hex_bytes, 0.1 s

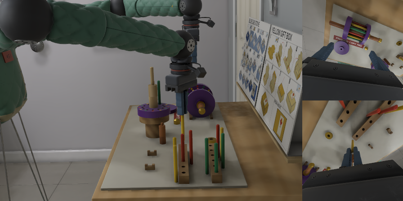R 80 366 1244, 0 100 0, -61 0 -79, 8. L 152 267 1655, 0 100 0, 4 0 -100, 110. Camera 509, -1 26 97, 100 5 0

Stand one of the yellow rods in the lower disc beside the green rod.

7A377E728802805836FF77FC7FC7FC800800800000
